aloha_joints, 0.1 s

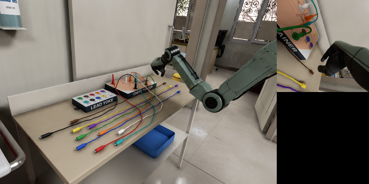R joints -9 24 102 -25 -76 -23, 741 1 92, 24 -57 -79, 96 28 9, 7, tips 20 37 148, 21 75 150, 8 53 89, -14 49 80. Torso joints 548. Base. Camera -114 749 424, 76 -52 -40, -53 -85 9
[-0.165, 0.415, 1.776, -0.434, -1.327, -0.404, 0.06, 0.020, 0.037, 0.148, 0.021, 0.075, 0.150, 0.008, 0.053, 0.089, -0.014, 0.049, 0.080, 0.548, 0.000, 0.000, 0.000]

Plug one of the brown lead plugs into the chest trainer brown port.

[-0.202, 0.333, 1.702, -0.660, -1.137, -0.355, 0.07, 0.020, 0.037, 0.148, 0.022, 0.076, 0.150, 0.008, 0.053, 0.089, -0.014, 0.049, 0.079, 0.549, 0.000, 0.000, 0.000]
